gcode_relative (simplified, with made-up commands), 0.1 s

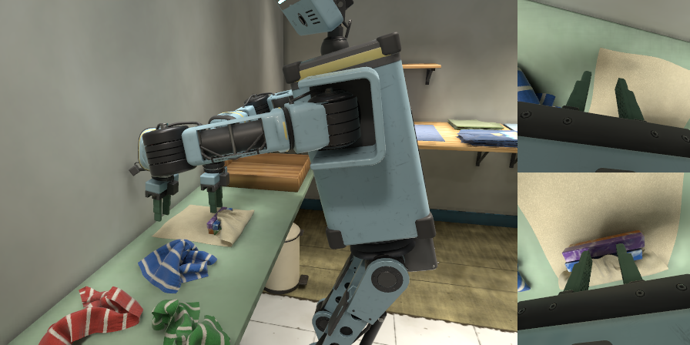R 416 -13 67, 0 1 -100, 0 -100 -1, 36. L 548 96 77, 14 0 -99, 0 -100 -1, 36. Base. Camera -40 988 548, 28 -90 -32, -96 -28 -3

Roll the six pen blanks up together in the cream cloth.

T1 G91 G1 X14.6 Y-11.0 Z1.7 A0.2 B-1.0 C-0.1 S36.4
T2 G91 G1 X5.3 Y-2.4 Z-4.2 A-0.5 B-0.4 C0.0 S36.0
